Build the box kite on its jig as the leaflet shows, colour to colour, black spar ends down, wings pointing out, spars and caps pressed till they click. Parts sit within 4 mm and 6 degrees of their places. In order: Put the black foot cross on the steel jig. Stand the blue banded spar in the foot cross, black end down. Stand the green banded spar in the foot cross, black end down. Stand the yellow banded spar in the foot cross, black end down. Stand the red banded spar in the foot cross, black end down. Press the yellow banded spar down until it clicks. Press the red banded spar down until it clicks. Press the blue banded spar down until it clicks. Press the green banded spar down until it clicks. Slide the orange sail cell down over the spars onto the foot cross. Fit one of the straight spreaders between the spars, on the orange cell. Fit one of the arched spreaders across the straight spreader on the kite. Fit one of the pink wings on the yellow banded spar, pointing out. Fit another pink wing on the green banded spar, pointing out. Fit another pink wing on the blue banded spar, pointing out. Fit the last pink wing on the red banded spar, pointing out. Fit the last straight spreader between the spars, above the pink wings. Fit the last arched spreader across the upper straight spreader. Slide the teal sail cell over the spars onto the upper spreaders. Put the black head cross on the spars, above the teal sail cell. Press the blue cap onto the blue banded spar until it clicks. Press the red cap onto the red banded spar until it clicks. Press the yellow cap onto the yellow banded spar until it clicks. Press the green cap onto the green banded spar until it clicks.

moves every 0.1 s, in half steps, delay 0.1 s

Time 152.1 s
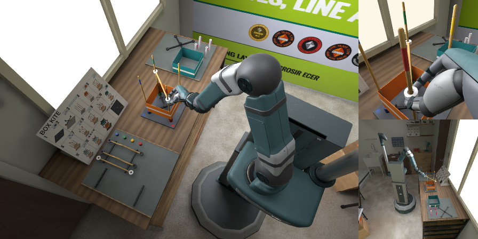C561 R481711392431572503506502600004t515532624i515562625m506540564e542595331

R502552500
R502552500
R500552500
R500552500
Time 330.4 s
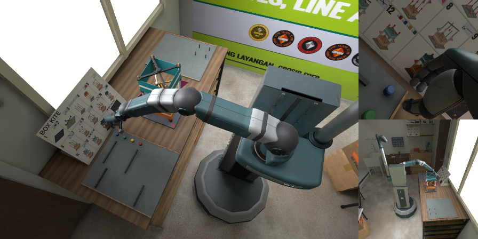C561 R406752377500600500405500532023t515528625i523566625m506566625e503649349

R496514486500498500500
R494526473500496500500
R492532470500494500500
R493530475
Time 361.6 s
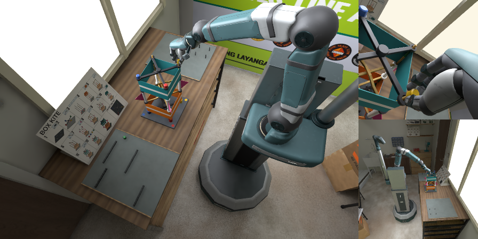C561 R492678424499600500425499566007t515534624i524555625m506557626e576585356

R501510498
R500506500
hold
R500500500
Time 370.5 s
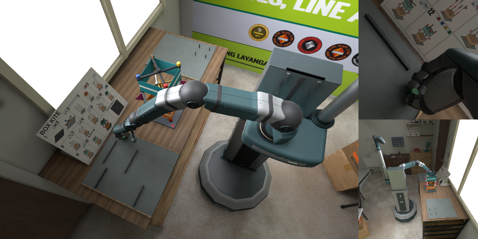C561 R415761366500600500401500515008t516536624i525559625m506559625e508649356

R501450503
R507430519503500503500
R515422538506500506500
R521412555508502509500
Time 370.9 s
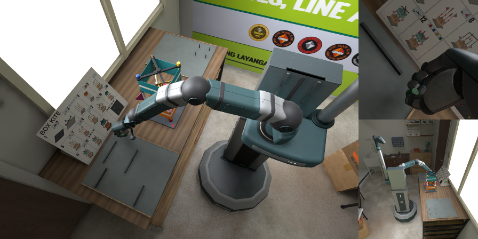C561 R416753367499600501401499514008t516536624i525559625m506559625e510642356

R526402565509502511500
R526396571512502510500
R526396573510502507500
R522396572510504507500
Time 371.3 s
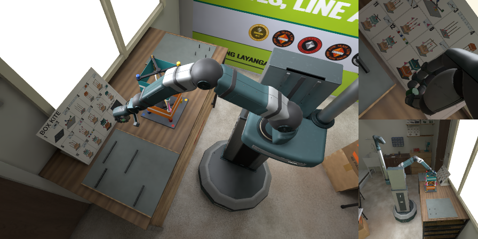C561 R420733380491599508402490515008t516536624i525559625m506559625e518625360

R517394572509504505500
R516400578508506502500
R512408583508508502500
R513424594505512504500
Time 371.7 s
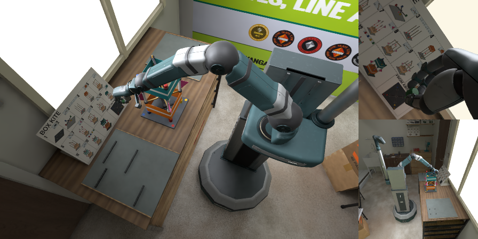C561 R424711395487598515403485518008t516536624i525559625m506559625e528613364

R519440602501516503500
R532450598498518499500
R549450586496520499500
R567442575492522498500
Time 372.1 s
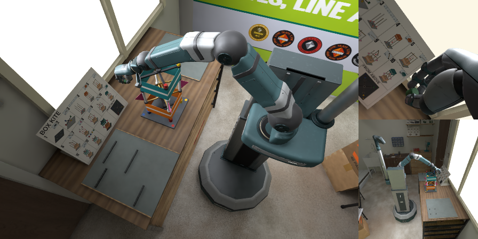C561 R428698415488598517405483527008t516536624i525559625m506559625e534609369

R581434569489524495500
R591430564486526491500
R593432558484528491500
R585442550484526491500
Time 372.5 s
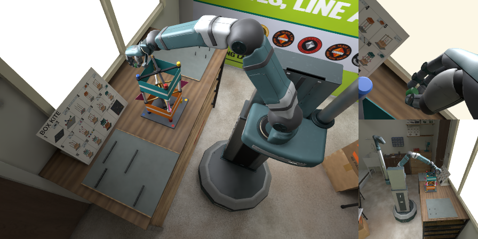C561 R444684429493599511411488544008t516536624i525559625m506559625e545601371

R574456540486522491500
R552476529489516495500
R532494518493510496500
R515500511
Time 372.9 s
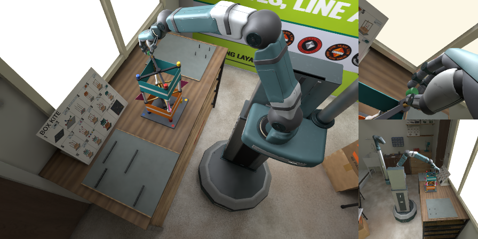C561 R459675436498600502419498558008t516536624i525559625m506559625e553596371

R505500506498502499500
hold
hold
R501508504499502502500
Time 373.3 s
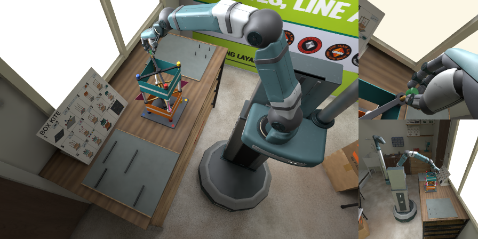C561 R461675438499600500420499561008t516536624i525559625m506559625e553596372

R500516508499506504500
R500516506
R499512504
R500512500
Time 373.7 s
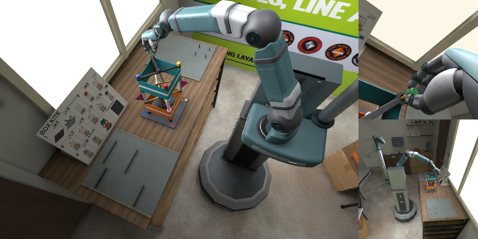C561 R460677439498600500422498563008t516536624i525559625m506559625e553597373

R500512500
R500508500
hold
hold
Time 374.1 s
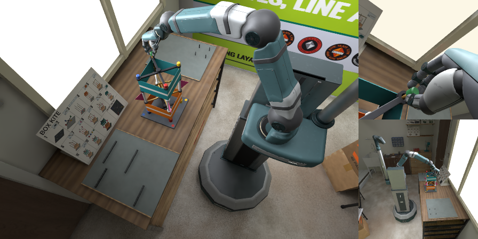C561 R460679439497600500422498563007t516537624i525559625m506559625e552597373

R500488500
R501472498
R500474500
hold
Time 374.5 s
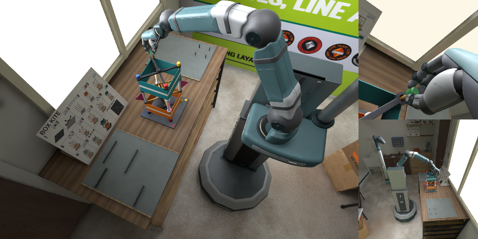C561 R460677439498600500422498563007t516537624i525559625m506559625e553597373

hold
hold
R501508496
R502516494
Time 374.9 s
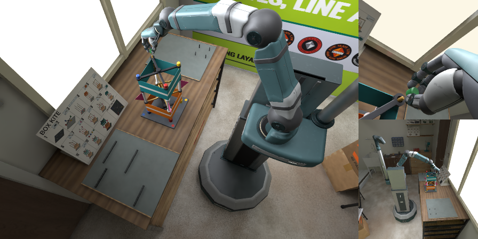C561 R460675439498600500422498563007t516537624i525559625m506559625e553596372

R501518496502500501500
R500514500
R500512500
R500510500500500500500
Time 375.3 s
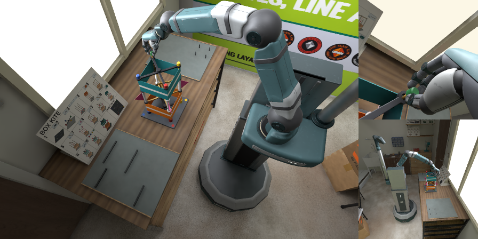C561 R461678438497600500422498562007t516537624i525559625m506559625e553597372

R500508500
hold
hold
R501488498
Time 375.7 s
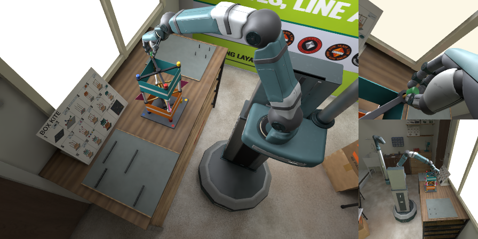C561 R461679438497600500422497562007t516537624i525559625m506559625e553597373

R501474498
R500474500
R500488500
hold
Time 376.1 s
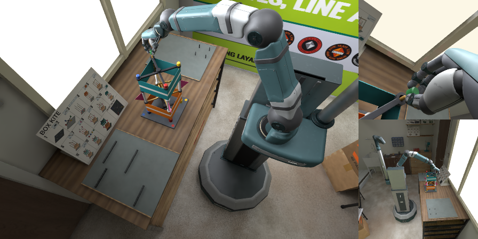C561 R461676438497600500422498562007t516537624i525559625m506559625e554596372

hold
R496508499502498501500
R494516498
R494518498502498501500
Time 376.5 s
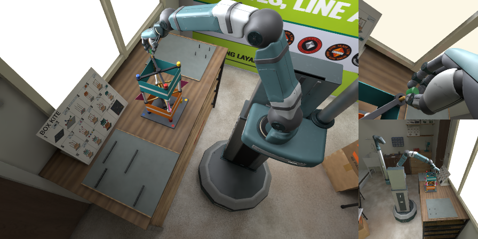C561 R460676438497600501422497562007t516537624i525559625m506559625e553596372

R497514501
R500512500
R502510501
R500508500
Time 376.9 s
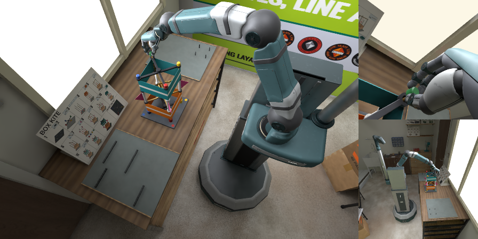C561 R460679438497600502421496561007t516537624i525559625m506559625e552597373

hold
hold
R500496500
R501490498
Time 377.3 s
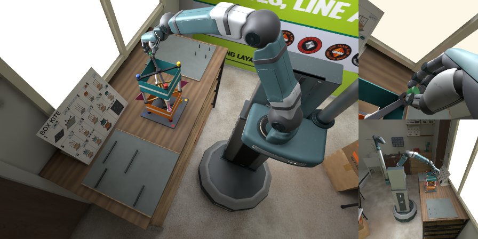C561 R460679438497600502421496561007t516537624i525559625m506559625e552597373

R506488495
R509488492
R508492494
hold
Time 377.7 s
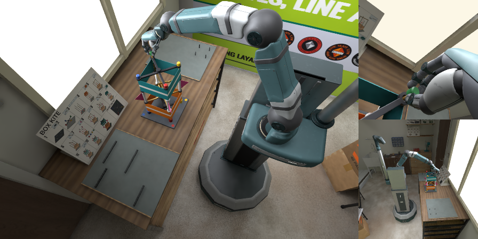C561 R461677437497600501421497561007t516537624i525559625m506559625e554596372

hold
hold
R500506500499502502500
R500512500499504504500
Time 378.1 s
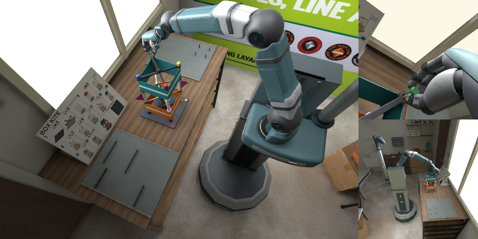C561 R461677437497600501421497561007t516537624i525559625m506559625e554596371

R500516500
R500514500
R500508500
hold
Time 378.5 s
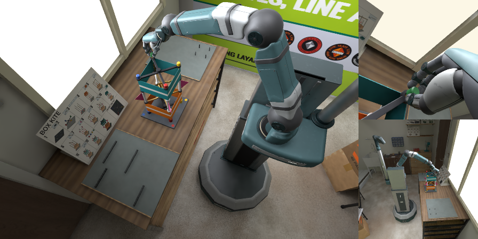C561 R461680437495600501422496563007t516537624i525559625m506559625e554596372

hold
hold
R500506500
R500514500
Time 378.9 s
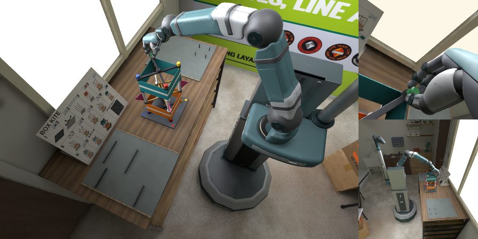C561 R461680437495600501422496563007t516537624i525559625m506559625e554596372

R500518500
R500518500
Rt500513495
hold
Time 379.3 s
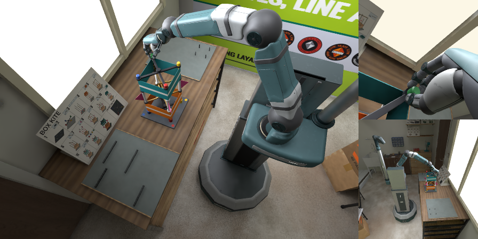C561 R461682437495600502422495563006t516537623i525559625m506558625e553597372

hold
R501514498
Rt501510496i499494498m500495498
R500508500t500504499i499498499m500498499
R500500500t500499500i500501500m500501500
Rt500497500i500503500m500503500
R501500498t500495500i500505500m500505500
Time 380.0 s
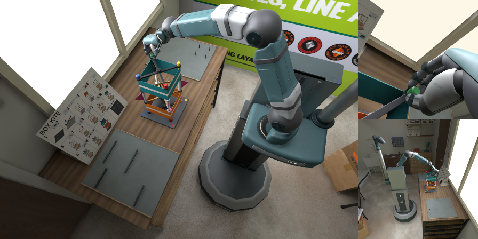C561 R461682437495600501422495563008t516536623i525560625m505559625e553597372

Rt500493500i500506500m500506500
Rt499491501i499505500m501506500
Rt499495501m501503500
R500494500t499492501i499507501m501507501
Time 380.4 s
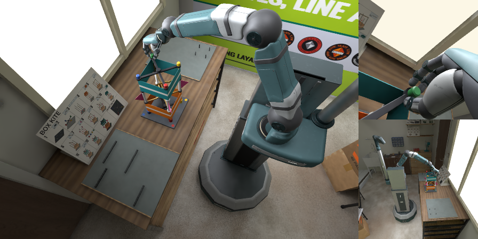C561 R461682437495600501422496563021t516530623i525565625m506565625e553597372

R500478500t500482501i500518501m500518501
R498462493t500483500i500517500
R493462475500496500500
R486470450500490500500
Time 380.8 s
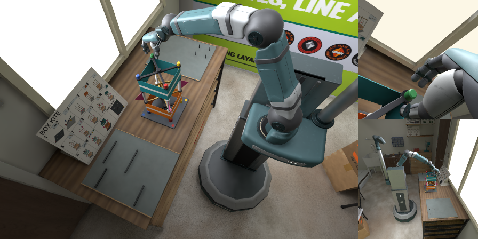C561 R461679437495600501422496563044t515518625i524577626m506577626e554596371

R478476422500486500500
R473482397500482500500
R471488384500478500500
R471492378500478500500
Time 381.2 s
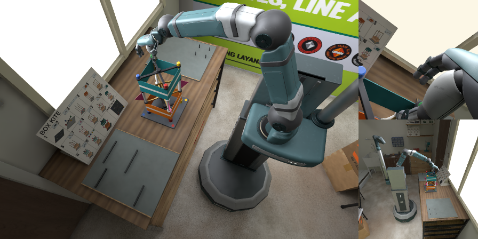C561 R457672422495600501417495555060t515510624i524584625m506584626e557592365

R472494374498478499500
R473492372498476499500
R475494371498476499500
R478492370498476499500
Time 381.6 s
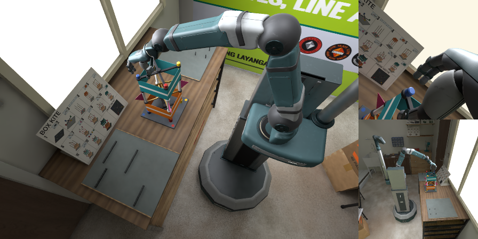C561 R452671400495600500410495542060t515510624i524584625m506584626e559590357

R482492369498476499500
R484490369500476500500
R487492368500476500500
R488492371498476499500
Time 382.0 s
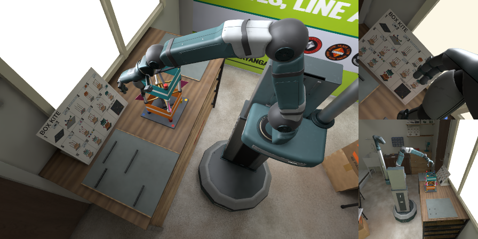C561 R448669371495600499403496524060t515510624i524584625m506584626e560588350

R489492379498478499500
R493492393500480500500
R496492417500484500500
R497494442499490502500
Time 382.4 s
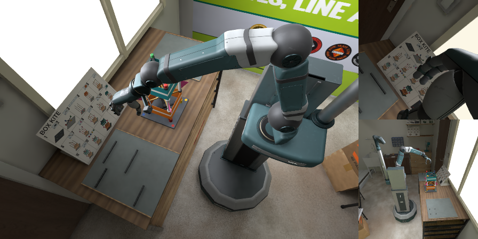C561 R446668347496600499400496508060t515510624i524584625m506584626e561588345

R499498470
R500500487
hold
hold
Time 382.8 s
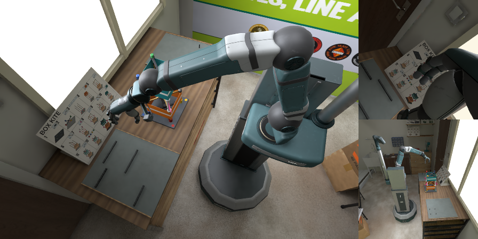C561 R446667340495600498400495503060t515510624i524584625m506584626e561588344

hold
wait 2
R500500500501500498500
hold
R500500500500500500500
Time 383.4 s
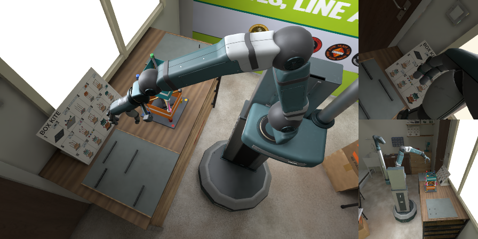C561 R446667340496600498400496503060t515510624i524584625m506584626e561588344

hold
hold
hold
hold
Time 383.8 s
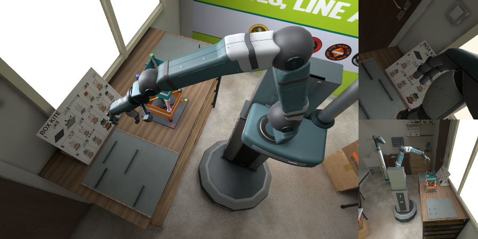C561 R446667340496600498400496503060t515510624i524584625m506584626e561588344

hold
hold
hold
hold
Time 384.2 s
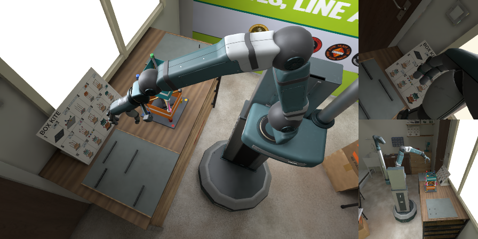C561 R446667340496600498400496503060t515510624i524584625m506584626e561588344

done
